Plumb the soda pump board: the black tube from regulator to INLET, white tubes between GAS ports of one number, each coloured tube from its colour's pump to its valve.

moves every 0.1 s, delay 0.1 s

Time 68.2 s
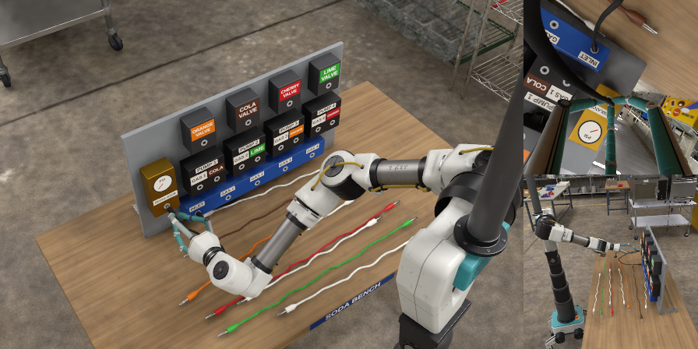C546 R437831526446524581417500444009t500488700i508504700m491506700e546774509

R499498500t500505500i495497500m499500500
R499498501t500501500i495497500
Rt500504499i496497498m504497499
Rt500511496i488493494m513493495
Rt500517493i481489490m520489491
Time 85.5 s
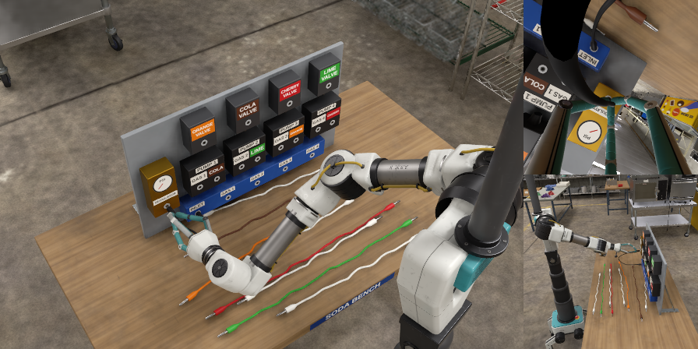C546 R436831526446525580417500444004t500490699i507503699m494504699e546773509

R488499522t500509497i487494496m512492496
R489499521t500511496i485493494m513491495
Rt500512496i484492494m515490494
R497499509t500514496i483491493m516489493
R500499505i481490492m517488492
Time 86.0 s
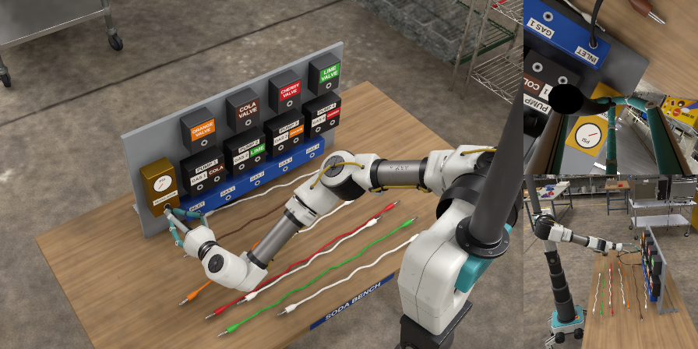C546 R434831529446524580417500444005t500490698i508504699m494505699e545773509

R502500502t500515495i480489492m519487492
R504499500t500516495i479488491m520486491
R503500499t500517494i478487490m522485490
Rt500518493i476486488m523484488
Rt500518493i475485487m524483487
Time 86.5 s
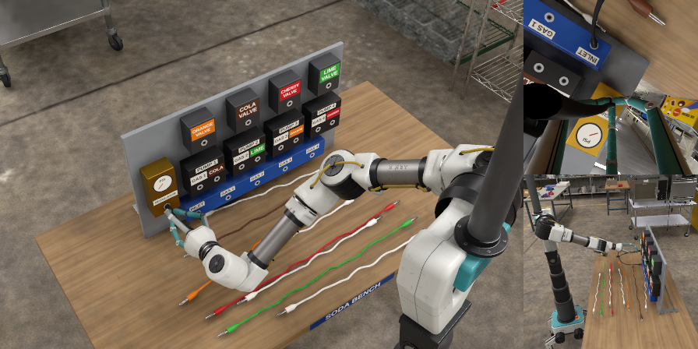C546 R435831529446524580417500444005t500491698i507505700m494506700e546773509

Rt500519493i474484487m526482487
Rt500520492i473484486m527481486
Rt500521492i472483485m528481485
Rt500522491i470482484m530480484
Rt500523490i469482483m531479482
Rt500518492i474484486m526482486
R501499500t500503497i492494494m508492494
Rt500487501i510505499m489503499
Rt500483502i516508500m484507500
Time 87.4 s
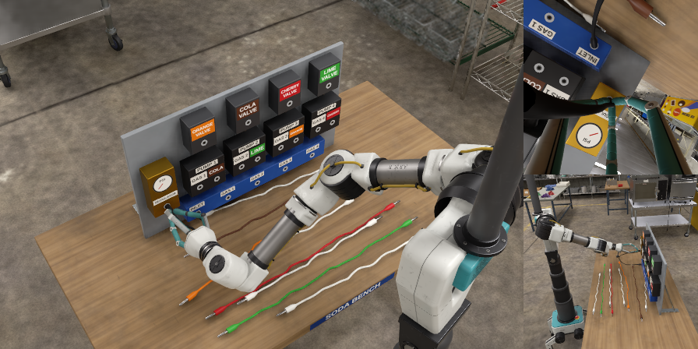C546 R435831529446524581417500444006t500490697i507505699m494506699e546774509

R505497494t500483502i518509501m481508501e499497501
R509494486t500493501i509505501m491505501e500497502
R517489476t500499500i502501500m498501500e502497506
R527483466e505498509
R540474465497501499500i499500500e510495519
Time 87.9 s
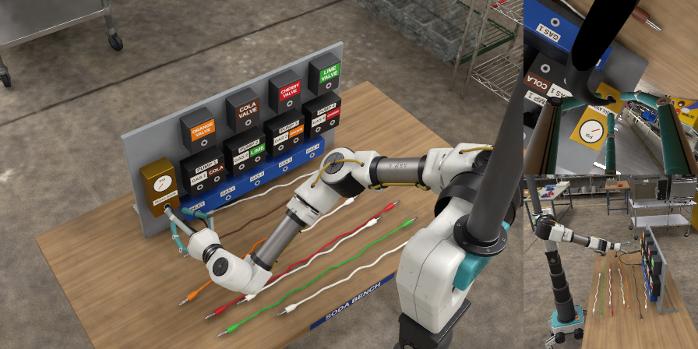C546 R438830525446525581417500444042t500473700i524513699m476514699e546773510

R552464470494502498500e517491530
R562456484489503497500e527486543
R567451501486504497500e537484552
R570452516482506498500e547484556
R571455527480508499500e555485555
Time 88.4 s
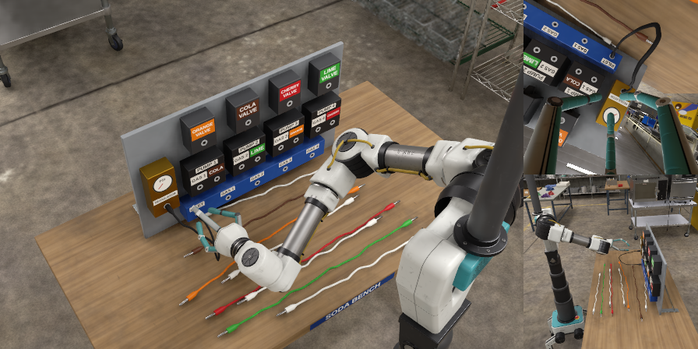C546 R459816517449536578416496447041t500473699i523513699m477514699e554769523

R572461535478510500500e563489552
R573468539477513501500e569492547
R574478542475516503500e574496540
R573487544475519504500e577499533
R572498545475523505500e578501526
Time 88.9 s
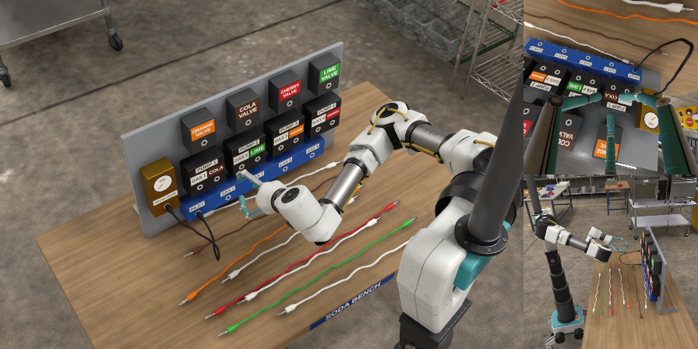C546 R489805530459559570409479464041t500473699i523513699m477514699e579765542

R570508545475526504500e577501520
R567516543475529503500e574500515
R564523542475530502500
R561529540475531501500
R559534539475532500500
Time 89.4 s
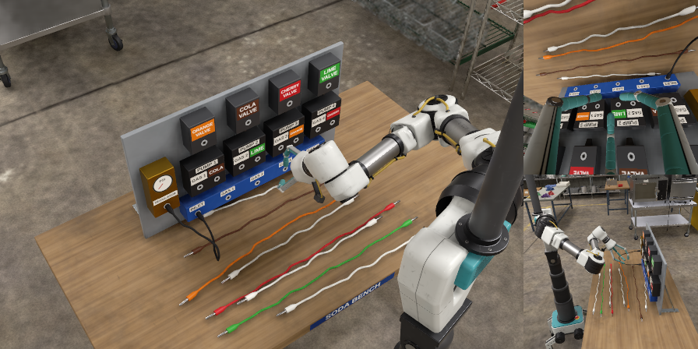C546 R517812547478579557405468507041t500473699i523513699m477514699e609765549

R557538539474531499500
R556542539474531499500e558487500
R555546539474529499500
R554551538474528499500
R552554537475525500500
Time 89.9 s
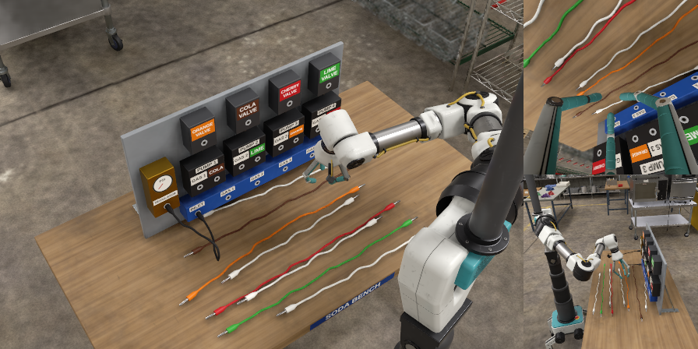C546 R541829560497595531418480554041t500473699i523513699m477513699e632762549

R549557534477522500500
R543556529481518501500
R534552523485513501500
R524544516491509501500
R516535509495505501500
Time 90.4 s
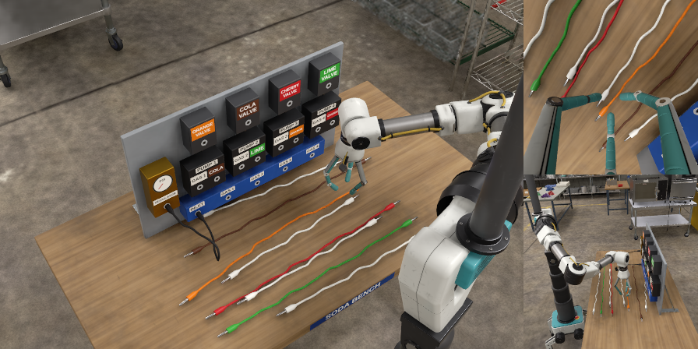C546 R559852570501600503436498577041t500473699i523513699m477514699e646760546

R509524504
hold
hold
hold
hold
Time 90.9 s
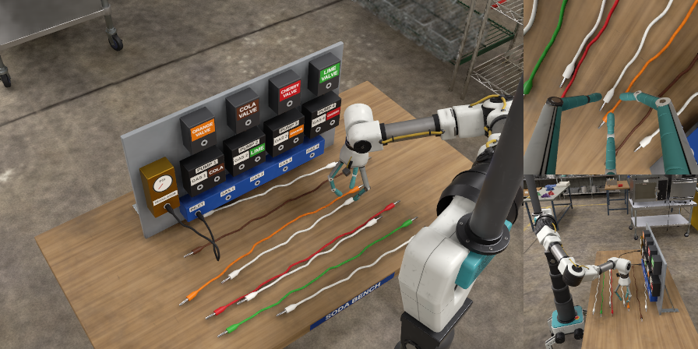C546 R562860572500600500439500579041t500473699i523513699m477513699e647762545

R500500498
R499505498t500505500i497498500m504498500
R498511497500501500500
R498516498t500505500i497498500m504498500
R499517498i497498500m503498500
R500516499t500507498i491495498m509495498
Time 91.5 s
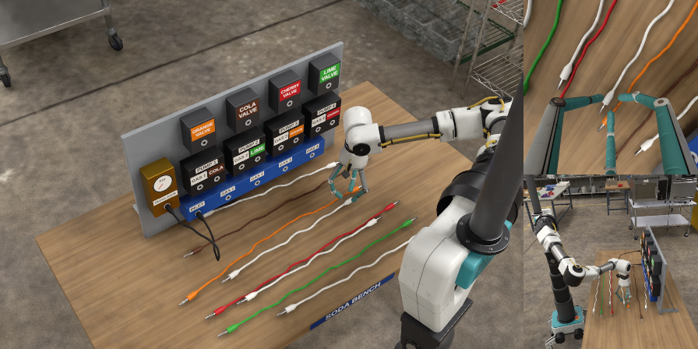C546 R562863572500600500439500579032t500479699i520512699m481511699e646764545

R500513499t500501500i499500500m501499500
R500508498t500505499i494497499m506496499
Rt500497501i503501501m497502501
R500501499i502501501
Rt500497501m496502501
